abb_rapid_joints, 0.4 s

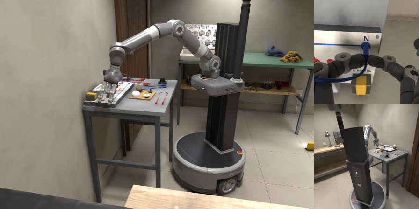R joints -5 44 -2 67 -27 69 -66, 789 8 867, 19 -13 -97, 59 81 1, 3, tips 0 -15 159, 30 94 176, 0 12 161, -30 94 176. Torso joints 607. Base. Camera 1102 1380 1396, -38 -84 -39, -91 42 -1
MoveAbsJ [-4.6,44.2,-1.7,67.1,-26.8,68.8,-65.6], vmax, fine, tool0;
g_MoveTo 3.4;
Set_thumb [0.0,-15.0,158.9];
Set_index [30.3,94.4,176.4];
Set_middle [0.0,11.7,161.3];
Set_ring [-30.3,94.3,176.5];
Set_torso [606.5];
Set_base [0.0,0.0,0.0];

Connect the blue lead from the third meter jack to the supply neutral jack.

MoveAbsJ [-4.5,45.1,-1.6,67.9,-26.4,67.0,-64.8], vmax, fine, tool0;
g_MoveTo 0.0;
Set_thumb [0.0,5.8,144.1];
Set_index [30.3,94.3,176.5];
Set_middle [0.0,-20.5,137.3];
Set_ring [-30.3,93.6,176.4];
